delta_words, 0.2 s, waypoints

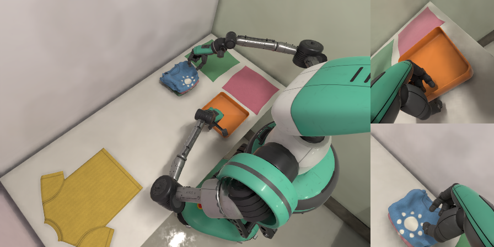R 127 837 768, -21 96 -17, -93 -14 33, 13, tips 15 27 124, 15 67 125, 6 43 74, -10 40 66, -22 39 59. L 236 955 499, 1 100 0, -68 0 -73, 17, tips 15 -24 124, 15 -69 125, 6 -43 74, -10 -41 66, -21 -39 59. Base. Camera 992, 9 88 46, 100 -10 0

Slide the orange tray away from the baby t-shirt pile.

R right 0 open 1t500500500i500499500m500500500r500500500l500500500 L down 2 tipaway 0t500500500i500500500m500500500r500500500l500499500 B500500500
